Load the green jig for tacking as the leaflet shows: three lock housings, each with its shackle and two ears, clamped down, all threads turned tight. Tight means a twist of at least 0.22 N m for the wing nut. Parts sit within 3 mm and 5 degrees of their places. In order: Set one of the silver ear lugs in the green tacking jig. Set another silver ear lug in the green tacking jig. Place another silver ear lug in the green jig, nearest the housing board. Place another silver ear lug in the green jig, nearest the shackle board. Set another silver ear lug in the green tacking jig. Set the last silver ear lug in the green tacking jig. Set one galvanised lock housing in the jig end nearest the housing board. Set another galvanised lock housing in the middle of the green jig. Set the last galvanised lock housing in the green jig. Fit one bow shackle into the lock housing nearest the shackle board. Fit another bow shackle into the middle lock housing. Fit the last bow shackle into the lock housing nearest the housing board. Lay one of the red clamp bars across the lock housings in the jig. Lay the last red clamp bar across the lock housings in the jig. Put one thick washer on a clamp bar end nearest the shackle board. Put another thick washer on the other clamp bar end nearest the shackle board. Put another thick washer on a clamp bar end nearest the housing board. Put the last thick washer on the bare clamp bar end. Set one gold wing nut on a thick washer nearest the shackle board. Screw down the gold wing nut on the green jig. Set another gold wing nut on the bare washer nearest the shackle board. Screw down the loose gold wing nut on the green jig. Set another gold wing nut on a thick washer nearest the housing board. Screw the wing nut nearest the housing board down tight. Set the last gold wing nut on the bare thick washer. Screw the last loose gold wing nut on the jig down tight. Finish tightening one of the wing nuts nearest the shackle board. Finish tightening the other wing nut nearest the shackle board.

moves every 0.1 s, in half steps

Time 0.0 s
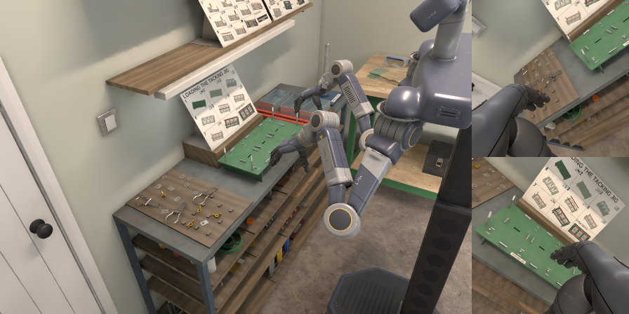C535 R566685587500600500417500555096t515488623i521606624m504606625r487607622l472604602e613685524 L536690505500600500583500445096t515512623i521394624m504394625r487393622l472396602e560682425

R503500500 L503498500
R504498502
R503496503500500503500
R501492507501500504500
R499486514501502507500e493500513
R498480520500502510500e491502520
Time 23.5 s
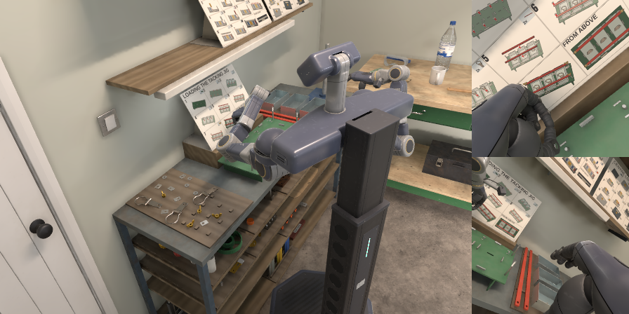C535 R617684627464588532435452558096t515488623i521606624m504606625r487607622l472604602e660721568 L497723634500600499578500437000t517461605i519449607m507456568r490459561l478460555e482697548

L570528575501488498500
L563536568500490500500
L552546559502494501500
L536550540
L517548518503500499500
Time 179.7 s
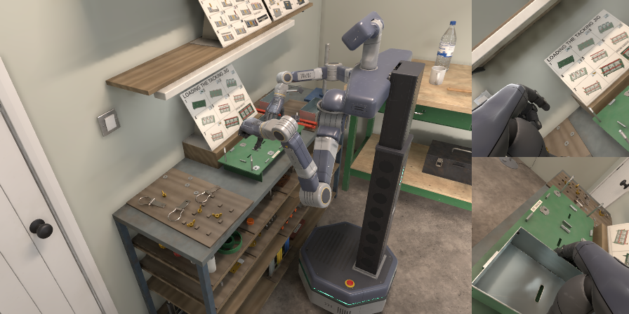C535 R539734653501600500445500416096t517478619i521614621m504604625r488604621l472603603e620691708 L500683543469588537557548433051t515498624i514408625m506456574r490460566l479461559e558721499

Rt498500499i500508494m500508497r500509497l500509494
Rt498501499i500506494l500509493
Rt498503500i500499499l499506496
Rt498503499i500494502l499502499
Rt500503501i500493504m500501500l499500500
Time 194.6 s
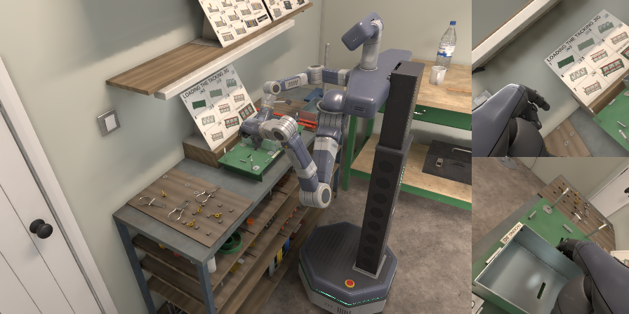C535 R521735626500600501447501415096t516480619i522618616m504612622r488612619l473608599e595688695 L500683543469588537557548433051t515498624i514408625m506456574r490460566l479461559e558721499

R504484499t500502500i499495504e498486501
R503468501t500502501i499494504l499501499e496478501
R503454501e496476501
R506444505e501474504
R512438511e506472508
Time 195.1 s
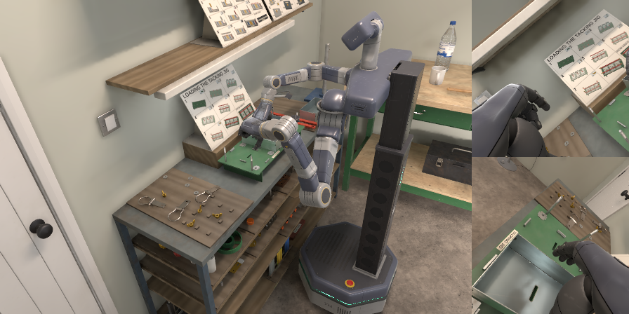C535 R521727626500600501447501415096t515482620i521612621m504612622r488612618l472609598e594682696 L500683543469588537557548433051t515498624i514408625m506456574r490460566l479461559e558721499

R528442529500506500500e526472523
R547452553500514500500e553474541
R561464570500522500500e577484551
R569474579500528500500e591490551
R573480581500534500500e605484549
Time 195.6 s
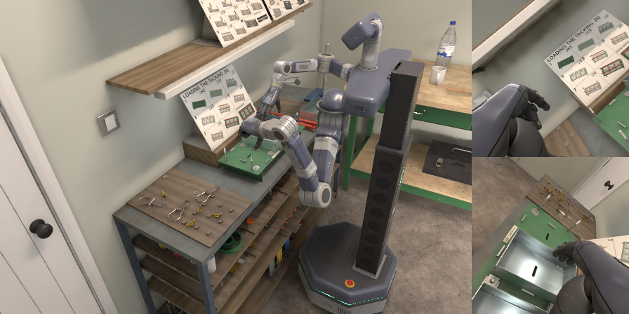C535 R533714641499600502435501424096t515482620i521612621m504612622r488613618l472610598e611677707 L500683543469588537557548433051t515498624i514408625m506456574r490460566l479461559e558721499

R574486582499540498500e612484542
R571490582499544498500
R571494582500548500500
R570498580500550500500e613492509
R569500579499550498500e609490500
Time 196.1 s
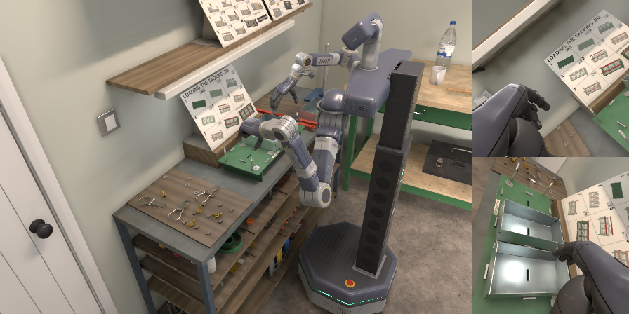C535 R552712663499600501409500458096t515482620i521612621m504612622r488613618l472610598e642674714 L500683543469588537557548433051t515498624i514408625m506456574r490460566l479461559e558721499

R568502577499548498500e602490490
R566504574500548500500e602490483
R566508574502550499500
R567510575502550499500
R568512577500550500500
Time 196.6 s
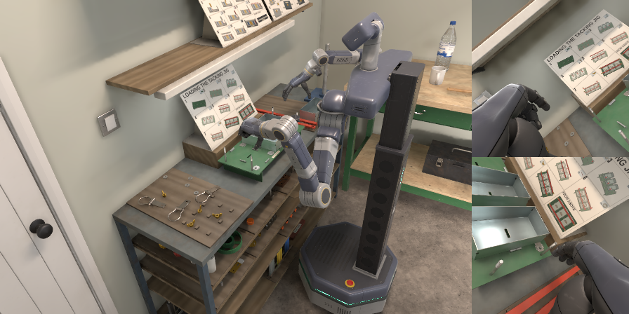C535 R568713682500600501400500499096t515482620i521612621m504612622r488613618l472610598e670673708 L500683543469588537557548433051t515498624i514408625m506456574r490460566l479461559e557721498

R569516579500550500500e585506461
R569520579500548500500e575504458
R569526579500544500500e570508457
R568534577500540500500
R567540575500536500500
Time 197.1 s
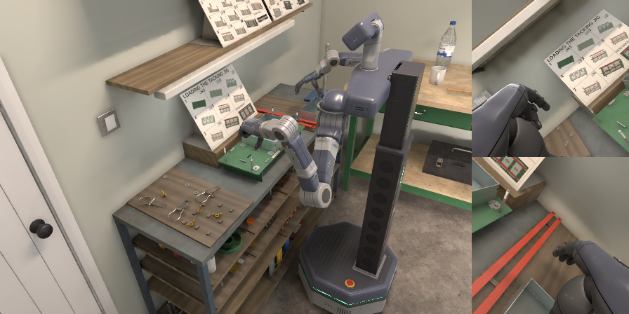C535 R588720706499600500411499546096t515482620i521612621m504612622r488613618l472610598e691677696 L500683543469588537557548433051t515498624i514408625m506456574r490460566l479461559e558721499

R560548568500530500500
R550558555502522499500e530526467
R536558538502514499500
R519550521
R507534507
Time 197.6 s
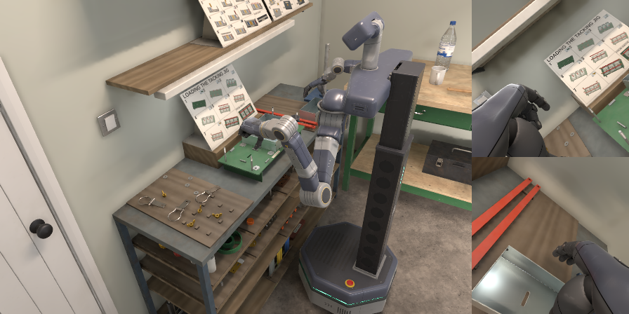C535 R599734719500600500421500561096t515482620i521612621m504612622r488613618l472610598e698685688 L500683543469588537557548433051t515498624i514408625m506456574r490460566l479461559e558721499

R503514501
hold
hold
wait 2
R501498497
hold
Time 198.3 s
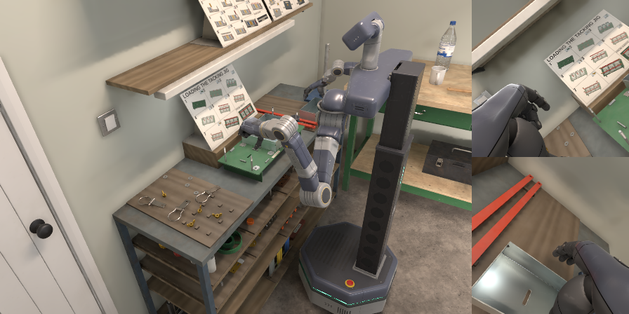C535 R600737719500600500421500561096t515482620i521612621m504612622r488613618l472610598e698686688 L500683543469588537557548433051t515498624i514408625m506456574r490460566l479461559e558721499

hold
hold
R502516499500502500500
R502536499499504498500
R502550499
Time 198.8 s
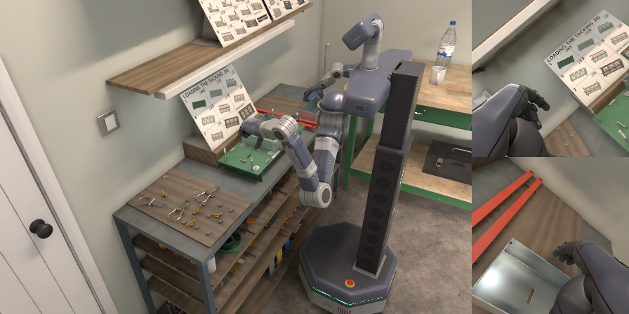C535 R600742719500600500422501562096t515482620i521612621m504612622r488613618l472610598e698688688 L500683543469588537557548433051t515498624i514408625m506456574r490460566l479461559e558721499

R502554499
R502546499e500524493
R502530499e499514496
R502514499e501506497
hold
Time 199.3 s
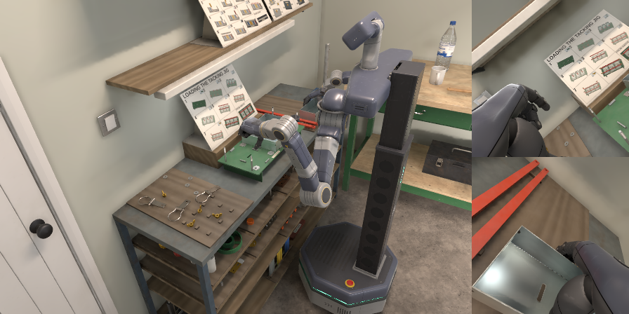C535 R599751719501600500422501562096t515482620i521612621m504612622r488613618l472610598e697694686 L500683543469588537557548433051t515498624i514408625m506456574r490460566l479461559e558721499

hold
R502500499
Rt500504502i500496502m500496502r500496502l500496503
Rt500505503i500495503m500496503r500495503l500495504
Rt500503502m500496503
Rt500501500i501500500m500495502r500495501l500496503
Ri500498500m500494500r500495501l500499500
